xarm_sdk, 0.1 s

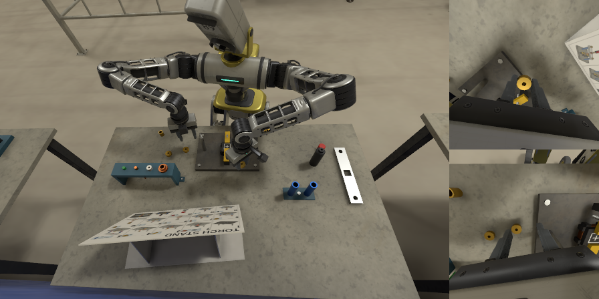R 308 -156 77, -1 1 -100, -42 91 1, 51. L 408 110 104, 0 0 -100, 78 -62 0, 28. Base. Camera 781 183 800, -51 -19 -84, -24 97 -7
right.set_servo_cartesian([307.9, -155.9, 77.3, 179.4, -0.2, -155.3])
right.set_gripper_position(397)
left.set_servo_cartesian([408.2, 110.0, 104.0, -180.0, -0.2, 51.7])
left.set_gripper_position(220)
base.move(0.0, 0.0, 0.0)

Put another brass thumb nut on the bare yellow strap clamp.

right.set_servo_cartesian([330.6, -170.3, 50.3, 179.8, 0.1, -153.8])
left.set_servo_cartesian([372.6, 61.6, 102.0, -180.0, -0.2, 65.7])
left.set_gripper_position(143)
